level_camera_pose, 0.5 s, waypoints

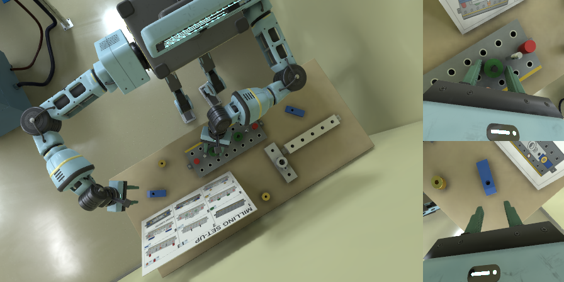R -325 1150 -62, 42 91 -1, -3 0 -100, 46. L -9 1159 116, -10 88 -46, -98 0 22, 52. Base. Camera 1199, -2 99 13, 100 2 0
R419788235542591499497500400046 L498790279490588454402500522052 B500500500

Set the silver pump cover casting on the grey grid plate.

R419787235 L504778281494588453401500512062
